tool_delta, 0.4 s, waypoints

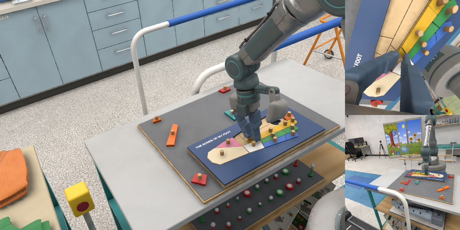R 195 662 768, 16 97 -16, 70 -22 -68, 11. Base. Camera 1508, -6 58 81, 99 11 0

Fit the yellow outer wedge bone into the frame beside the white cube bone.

R500500500499500501506 B500500500
